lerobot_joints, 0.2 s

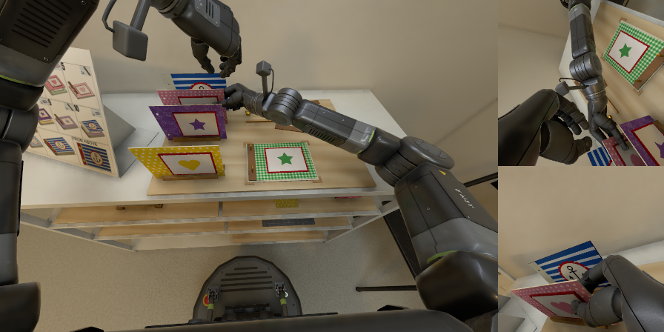R joints 79 30 -73 94 51 -25 101, 603 71 957, 1 94 -34, 100 -1 0, 0, tips 15 39 124, 23 53 125, 6 54 125, -10 40 65, -22 39 59. L joints 106 28 -59 100 83 -86 -29, 517 43 1095, 55 15 -82, -3 99 16, 9, tips 15 -35 124, 21 -59 126, 4 -59 125, -12 -60 122, -28 -62 109. Torso joints 197. Base. Head -3 47. Camera 143 -4 1270, 57 -4 -82, -5 -100 1
{"right_j1.pos": 78.8, "right_j2.pos": 29.7, "right_j3.pos": -73.5, "right_j4.pos": 93.9, "right_j5.pos": 50.6, "right_j6.pos": -25.3, "right_j7.pos": 101.4, "right_grip.pos": 0, "right_thumb_x.pos": 15.0, "right_thumb_y.pos": 38.5, "right_thumb_z.pos": 124.1, "right_index_x.pos": 23.3, "right_index_y.pos": 52.8, "right_index_z.pos": 125.5, "right_middle_x.pos": 6.4, "right_middle_y.pos": 53.7, "right_middle_z.pos": 124.6, "right_ring_x.pos": -9.6, "right_ring_y.pos": 40.2, "right_ring_z.pos": 65.1, "right_little_x.pos": -21.5, "right_little_y.pos": 39.2, "right_little_z.pos": 58.9, "left_j1.pos": 105.5, "left_j2.pos": 27.7, "left_j3.pos": -59.5, "left_j4.pos": 100.1, "left_j5.pos": 83.3, "left_j6.pos": -85.7, "left_j7.pos": -29.0, "left_grip.pos": 10, "left_thumb_x.pos": 15.0, "left_thumb_y.pos": -34.8, "left_thumb_z.pos": 124.2, "left_index_x.pos": 21.0, "left_index_y.pos": -59.3, "left_index_z.pos": 125.6, "left_middle_x.pos": 4.1, "left_middle_y.pos": -59.2, "left_middle_z.pos": 125.0, "left_ring_x.pos": -12.4, "left_ring_y.pos": -60.0, "left_ring_z.pos": 121.7, "left_little_x.pos": -27.8, "left_little_y.pos": -61.9, "left_little_z.pos": 109.3, "t1.pos": 197.2, "forward.pos": 0.0, "left.pos": 0.0, "turn_left.pos": 0.0, "pan.pos": -3.1, "tilt.pos": 47.0}

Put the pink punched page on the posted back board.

{"right_j1.pos": 78.8, "right_j2.pos": 29.7, "right_j3.pos": -73.5, "right_j4.pos": 93.9, "right_j5.pos": 50.6, "right_j6.pos": -25.3, "right_j7.pos": 101.4, "right_grip.pos": 0, "right_thumb_x.pos": 20.5, "right_thumb_y.pos": 75.5, "right_thumb_z.pos": 103.6, "right_index_x.pos": 18.5, "right_index_y.pos": 33.9, "right_index_z.pos": 115.6, "right_middle_x.pos": 4.3, "right_middle_y.pos": 37.9, "right_middle_z.pos": 114.7, "right_ring_x.pos": -9.6, "right_ring_y.pos": 40.2, "right_ring_z.pos": 62.2, "right_little_x.pos": -20.4, "right_little_y.pos": 39.7, "right_little_z.pos": 56.0, "left_j1.pos": 105.5, "left_j2.pos": 27.7, "left_j3.pos": -59.5, "left_j4.pos": 100.1, "left_j5.pos": 83.3, "left_j6.pos": -85.7, "left_j7.pos": -29.0, "left_grip.pos": 10, "left_thumb_x.pos": 15.0, "left_thumb_y.pos": -34.9, "left_thumb_z.pos": 124.1, "left_index_x.pos": 21.0, "left_index_y.pos": -58.6, "left_index_z.pos": 124.9, "left_middle_x.pos": 4.1, "left_middle_y.pos": -59.1, "left_middle_z.pos": 125.4, "left_ring_x.pos": -12.5, "left_ring_y.pos": -59.7, "left_ring_z.pos": 121.8, "left_little_x.pos": -27.7, "left_little_y.pos": -61.8, "left_little_z.pos": 109.3, "t1.pos": 197.2, "forward.pos": 0.0, "left.pos": 0.0, "turn_left.pos": 0.0, "pan.pos": -3.1, "tilt.pos": 47.0}
